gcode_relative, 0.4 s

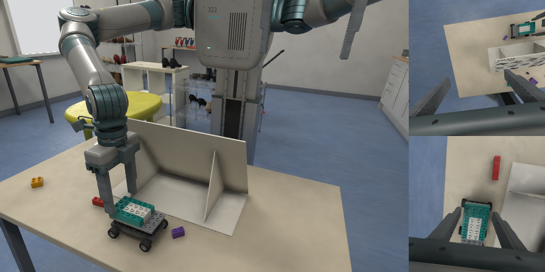R 675 -76 836, 0 0 -100, -100 0 0, 74. L 552 287 1215, 0 0 -100, 0 -100 0, 128. Base. Camera 1050 301 1249, -84 -34 -42, -39 92 3

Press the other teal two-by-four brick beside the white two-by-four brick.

T1 G91 G1 X-0.7 Y-0.2 Z94.2 A0.0 B-0.3 C-1.4 S81.8
